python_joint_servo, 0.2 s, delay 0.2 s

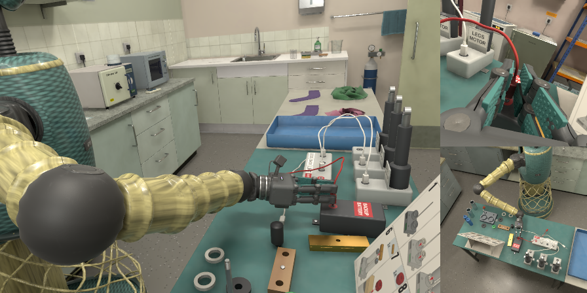R joints 94 53 62 116 -10 71 112, 859 -279 101, 98 -15 -12, -15 -99 1, 13. Torso joints 519. Camera 571 -953 519, 4 93 -36, 99 -8 -9
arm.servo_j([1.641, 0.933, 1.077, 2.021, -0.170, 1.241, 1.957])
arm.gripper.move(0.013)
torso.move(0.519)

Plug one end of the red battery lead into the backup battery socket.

arm.servo_j([1.634, 0.929, 1.074, 2.009, -0.172, 1.234, 1.963])
arm.gripper.move(0.000)
